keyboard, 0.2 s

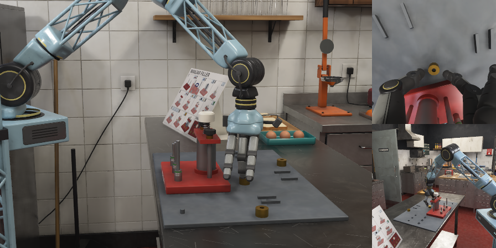R 170 404 1350, 0 100 0, -25 0 -97, 43, tips 0 -34 176, 30 125 157, 0 32 178, -30 125 157. Base. Camera 465, 0 20 98, 100 0 0

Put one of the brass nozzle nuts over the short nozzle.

> f16
